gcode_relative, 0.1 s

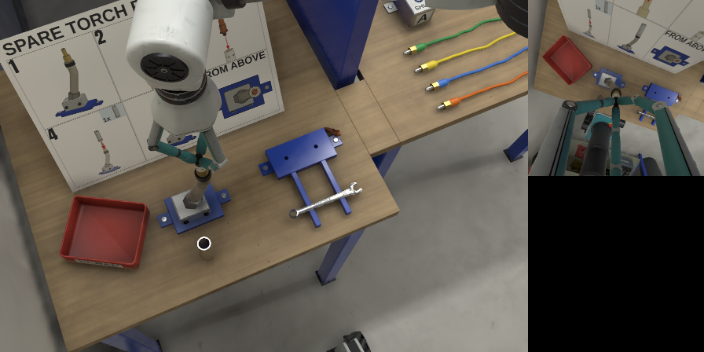R 526 90 210, -1 0 -100, -10 -99 0, 6, tips 0 -9 200, 8 4 200, -9 5 199. Camera 183 125 980, 34 -14 -93, -35 -94 1

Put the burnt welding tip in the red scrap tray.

G91 G1 X0.0 Y0.0 Z0.0 A0.0 B0.0 C11.4 S0.0
